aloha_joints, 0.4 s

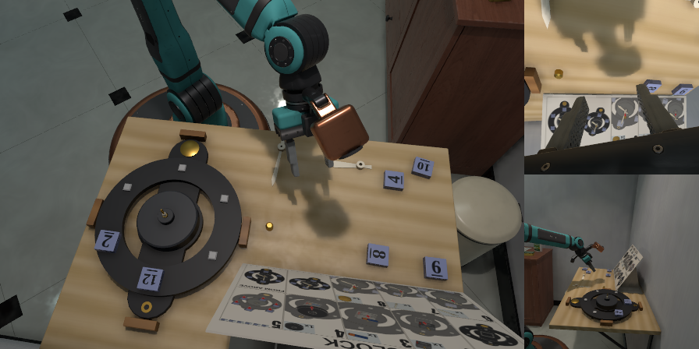R joints 69 -18 123 -22 46 39, 188 -504 115, -7 -56 -83, 99 -12 -1, 58. Base. Camera -25 -801 741, 16 44 -88, 92 -40 -3
[1.209, -0.306, 2.143, -0.379, 0.801, 0.673, 0.53, 0.000, 0.000, 0.000]

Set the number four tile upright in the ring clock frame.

[0.952, -0.140, 2.016, -0.596, 1.039, 1.309, 0.53, 0.000, 0.000, 0.000]
